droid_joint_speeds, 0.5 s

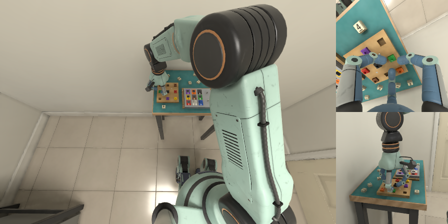R joints -34 35 89 -7 48 2, 436 306 831, -1 0 -100, 81 59 -1, 27, tips 0 -22 133, 18 11 133, -19 10 133. Torso joints 203. Base. Camera 36 217 1429, 41 5 -91, 11 -99 0

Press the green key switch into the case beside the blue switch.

[0.00, 0.05, 0.01, -0.01, -0.06, 0.01, 0.89, 0.000, 0.012, 0.000, -0.008, -0.006, 0.000, 0.010, -0.004, 0.000, 0.000, 0.000, 0.000, 0.000]
